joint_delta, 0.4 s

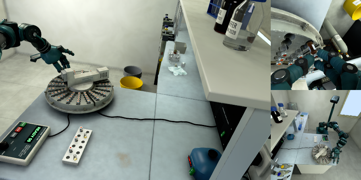R joints -17 52 49 47 47 -39, 834 57 1007, 44 -38 -81, 89 29 35, 1, tips 0 -12 144, 35 83 143, 12 10 146, -12 4 145, -35 83 143. Camera -47 -367 1525, 83 5 -55, 14 -99 11

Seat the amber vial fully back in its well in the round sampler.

R494488543489455530499t500503499i500501500m500495498r500501500l500501500
